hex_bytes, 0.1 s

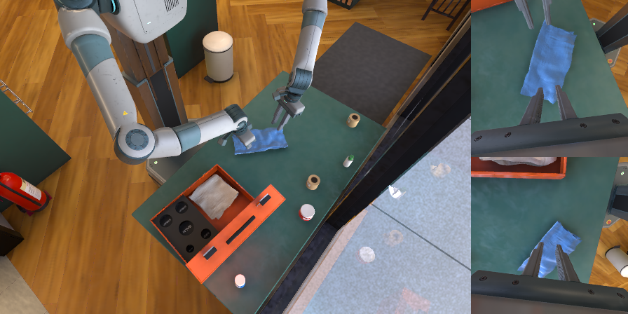R 32 1015 644, 17 96 22, -60 -7 79, 30. L 172 1017 739, -22 97 -8, -56 -6 83, 30. Base. Camera 1103, -1 87 49, 100 1 0

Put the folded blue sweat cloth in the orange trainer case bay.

7D47E07F57FF803729C4F7F28787E886982473DC4F800800800
